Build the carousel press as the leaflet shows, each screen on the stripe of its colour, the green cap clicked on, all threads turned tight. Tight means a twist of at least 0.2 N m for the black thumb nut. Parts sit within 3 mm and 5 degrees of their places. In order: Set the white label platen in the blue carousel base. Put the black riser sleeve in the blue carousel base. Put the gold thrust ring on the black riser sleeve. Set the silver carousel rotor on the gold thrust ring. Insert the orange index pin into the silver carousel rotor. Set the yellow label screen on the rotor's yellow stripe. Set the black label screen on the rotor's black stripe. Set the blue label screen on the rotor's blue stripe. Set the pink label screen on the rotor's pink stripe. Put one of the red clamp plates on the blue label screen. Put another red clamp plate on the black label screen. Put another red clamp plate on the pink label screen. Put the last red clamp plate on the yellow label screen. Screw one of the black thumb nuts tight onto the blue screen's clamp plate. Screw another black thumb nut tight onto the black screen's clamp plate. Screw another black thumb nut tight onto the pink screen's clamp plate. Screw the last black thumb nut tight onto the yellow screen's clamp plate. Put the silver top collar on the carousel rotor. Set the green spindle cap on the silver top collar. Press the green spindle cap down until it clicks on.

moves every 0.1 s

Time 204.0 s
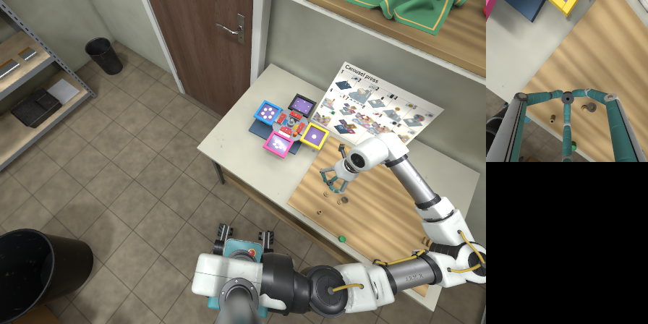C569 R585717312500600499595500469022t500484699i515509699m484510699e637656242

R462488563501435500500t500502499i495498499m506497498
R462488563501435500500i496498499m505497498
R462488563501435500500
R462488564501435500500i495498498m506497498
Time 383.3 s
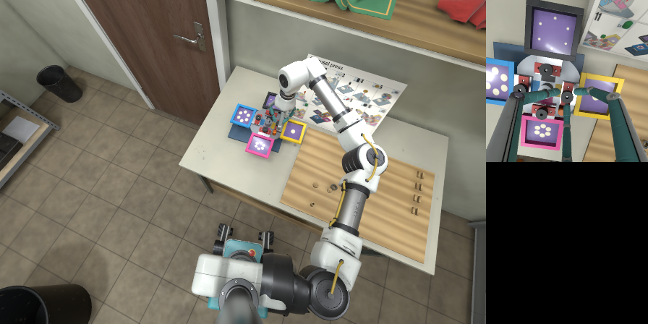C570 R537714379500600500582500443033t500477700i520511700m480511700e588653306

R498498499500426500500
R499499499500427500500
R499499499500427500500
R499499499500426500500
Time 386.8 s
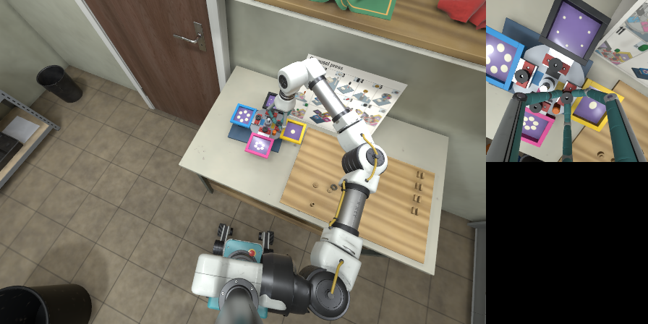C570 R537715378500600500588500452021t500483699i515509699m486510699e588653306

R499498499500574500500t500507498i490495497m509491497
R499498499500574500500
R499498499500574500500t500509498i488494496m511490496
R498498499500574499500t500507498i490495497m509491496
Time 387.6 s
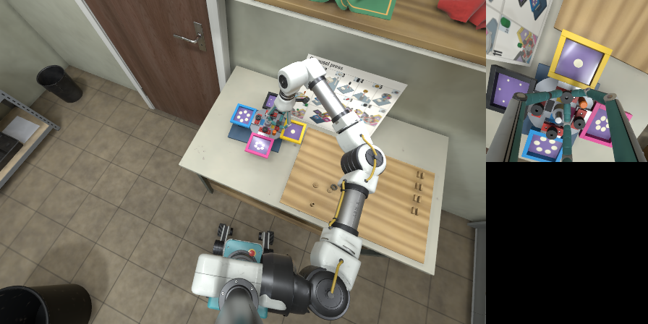C570 R536715378500600499451500413021t500483699i515508699m486509699e588655306

R499498499500574500500m507492497
R499498499500574499500
R499498500500574500500
R499498500500574499500
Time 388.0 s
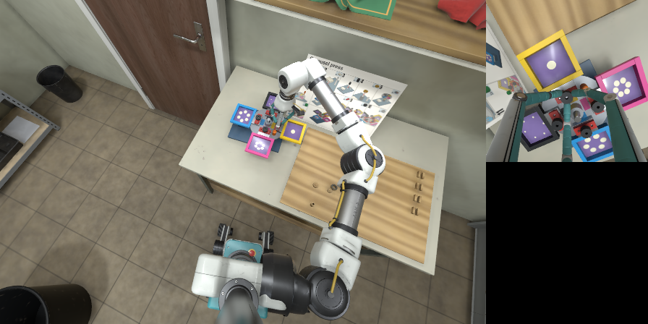C570 R537715378500600500401500488021t500483699i515508699m486509699e588656306

R499498499500574500500
R499498499500574500500
R499498499500571500500
R499498499500551500500
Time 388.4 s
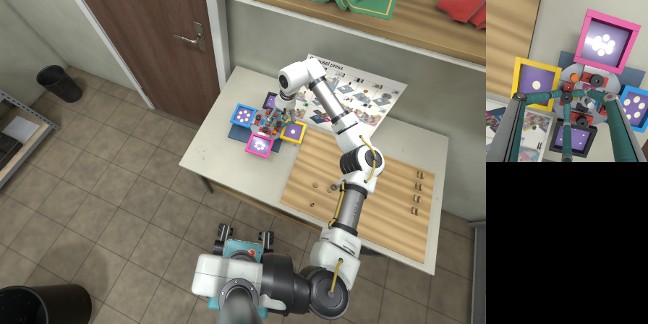C570 R536715378500600500424500565021t500482699i514508699m485509699e588657306

R499498499500529500500
hold
hold
hold
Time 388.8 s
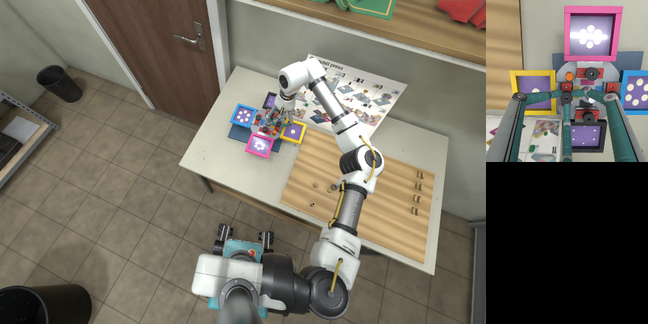C570 R537715378500600500435500576021t500482699i514508699m485508699e588657306

hold
R499497499500496499500t500504499i496498499m504496498
R499496498500489499500t500499500i500500501m500500501
R499496498500470500500i501500500m499500500
R499496498500450500500t500498500i501500500m499501500
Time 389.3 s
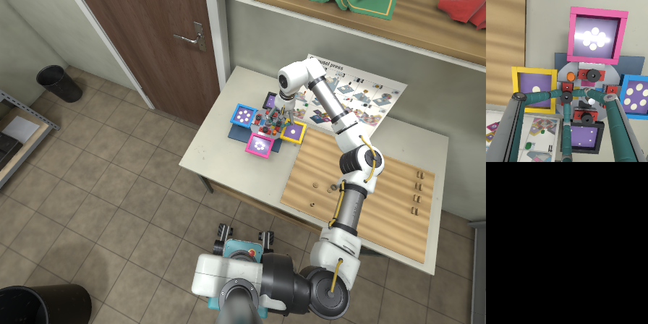C570 R537715378500600500430500572024t500481699i515509700m484509700e588656306

R499498498500435500500t500498500i502501499m498501499
R499499498500429500500t500497500
R499499498500427500500t500499500i502501500m499501500
R499499499500426500500
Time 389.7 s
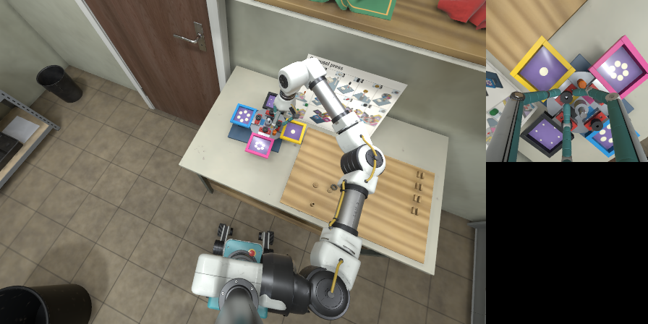C570 R537715378500600500400500499029t500478699i517510699m482510699e588656306

R499498499500426500500t500499500i502501500m498501500
R498499499500426500500
R498498499500426500500i501501500
R499499499500426500500
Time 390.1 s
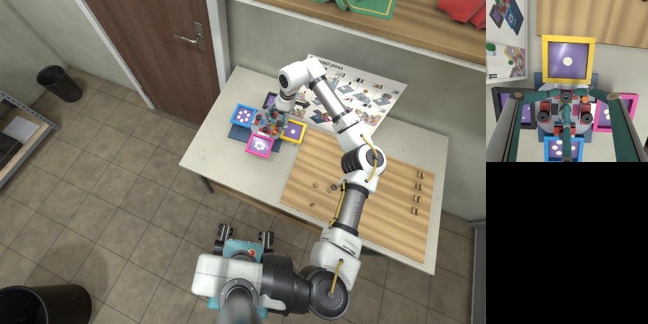C570 R537715378500600499427500432032t500477699i519511699m480511699e588655306

R499499499500426500500
R499499499500426500500
R499499499500426500500
R499498499500426501500
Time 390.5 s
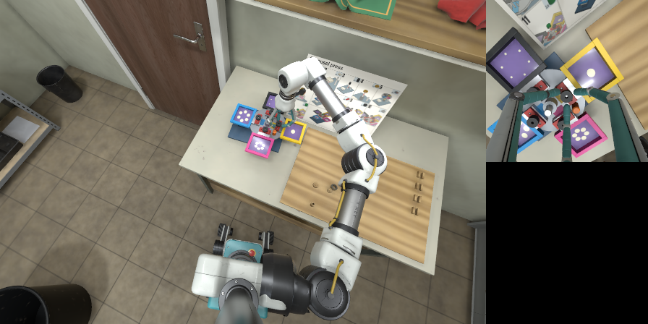C570 R537715378500600500512499401032t500477699i519511699m480511699e588654306

R499499499500426501500
R499499499500426501500
R499499499500426500500
R499498499501426500500
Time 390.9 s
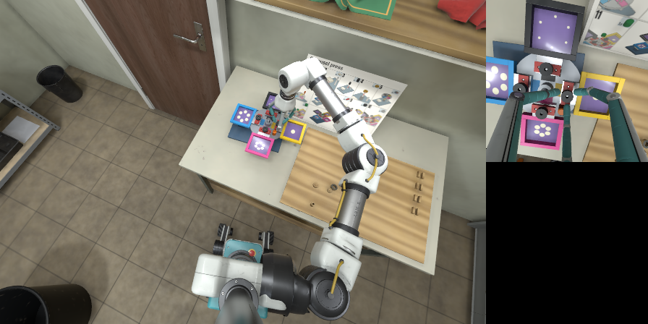C570 R537715378500600499582500443032t500477699i519511699m480511699e588653306

R499498499501427500500
R499498499500427500500
R499499499500426500500
R498499499500426500500
